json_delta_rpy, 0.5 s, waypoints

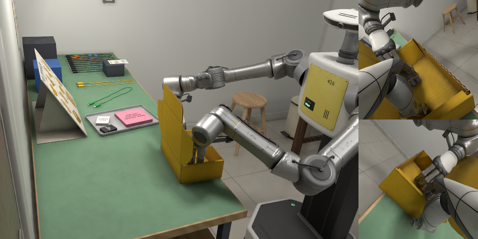R 715 -85 827, 22 5 -97, -5 100 4, 41, tips 15 30 134, 25 89 136, 7 85 135, -11 79 132. L 682 66 818, 1 0 -100, 3 100 0, 50, tips 13 -18 134, 25 -84 135, 6 -83 135, -11 -84 131. Base. Camera 1107 1010 1510, -31 -84 -44, -95 32 7

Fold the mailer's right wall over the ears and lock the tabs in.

{"right": {"position": {"x": 2.1, "y": -4.9, "z": -3.5}, "rotation": {"roll": 3.3, "pitch": 0.2, "yaw": 1.1}, "grip": 0.36, "thumb": {"thumb_x": 0.1, "thumb_y": 2.6, "thumb_z": 0.0}, "index": {"index_x": 0.1, "index_y": -0.9, "index_z": 0.7}, "middle": {"middle_x": 0.1, "middle_y": 0.6, "middle_z": 0.1}, "ring": {"ring_x": 0.2, "ring_y": -1.8, "ring_z": -0.1}}, "left": {"position": {"x": 0.4, "y": 1.7, "z": -9.7}, "rotation": {"roll": -0.3, "pitch": 0.3, "yaw": 0.0}, "grip": 0.50, "thumb": {"thumb_x": -1.0, "thumb_y": 2.5, "thumb_z": 0.4}, "index": {"index_x": 0.0, "index_y": 1.0, "index_z": 1.0}, "middle": {"middle_x": -0.4, "middle_y": -0.2, "middle_z": 0.4}, "ring": {"ring_x": 0.0, "ring_y": 0.1, "ring_z": 0.2}}, "base": {"forward": -0.1, "left": 0.0, "turn_left": 0.0}}
